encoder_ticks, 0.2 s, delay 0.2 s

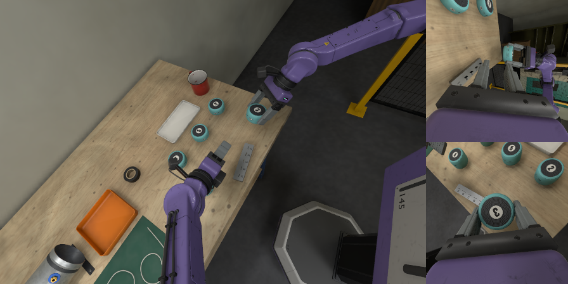R joints 125 87 45 124 85 47 -22, 487 -259 111, 45 49 -75, 68 -73 -7, 70. L joints 116 18 43 89 42 -41 147, 532 -72 154, -1 -89 -45, -38 -41 83, 34. Torso joints 761. Camera 369 124 691, 33 -35 -88, -90 -40 -18
3473,3037,2561,3460,3013,2580,1793,70,3371,2256,2534,3060,2530,1582,3718,34,761

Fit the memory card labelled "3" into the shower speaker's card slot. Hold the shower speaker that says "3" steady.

3411,2919,2513,3410,2872,2575,1947,59,3421,2295,2492,3086,2499,1523,3722,40,761
